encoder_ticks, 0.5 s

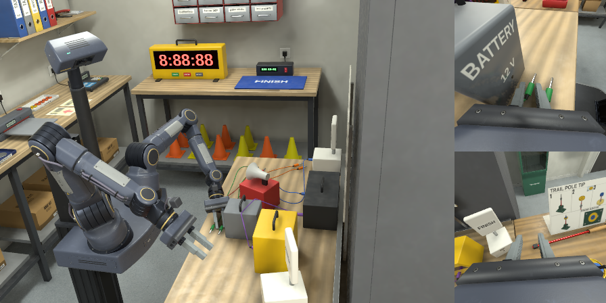R joints 53 1 39 120 75 -7 86, 505 -359 1151, 81 -14 -57, -17 -98 0, 32. L joints 75 67 40 115 -15 19 62, 373 197 818, 29 -74 -61, -95 -27 -12, 21. Torso joints 587. Base. Camera 873 -1304 1957, -25 86 -45, 97 24 -8
2652,2063,2487,3416,2900,1966,3022,32,2899,2811,2508,3361,1876,2261,2759,21,587,0,0,2048

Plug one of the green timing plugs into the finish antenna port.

2652,2063,2487,3416,2900,1966,3022,32,2898,2798,2515,3368,1883,2264,2764,0,587,0,0,2048
